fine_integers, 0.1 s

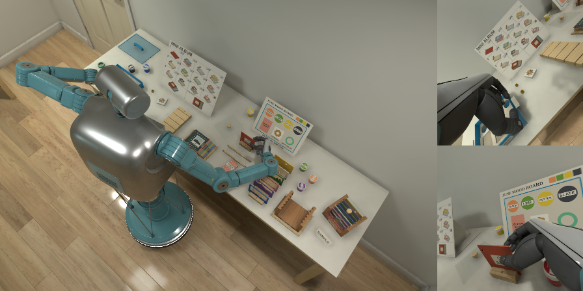R 461 -429 897, 15 85 -50, 99 -17 0, 17, tips 15 31 125, 22 63 126, 4 63 125. L 323 361 973, 0 0 -100, -96 29 0, 16, tips 17 -25 106, 17 -69 108, 7 -44 74. Base. Camera -408 -696 2438, 43 24 -87, 50 -86 1
46105,-42913,89696,-17434,-14651,-9977,1737,1458,3062,12459,2161,6296,12584,406,6302,12533,32334,36077,97262,18671,-25249,-65,1593,1732,-2518,10609,1705,-6851,10764,663,-4371,7404,0,0,0

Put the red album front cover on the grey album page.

46105,-42720,89541,-17434,-14657,-9970,1706,1474,3055,12458,2158,6304,12583,408,6310,12531,32336,36084,97261,18672,-25248,-64,1584,1728,-2526,10606,1692,-6842,10767,664,-4386,7360,-3,8,0
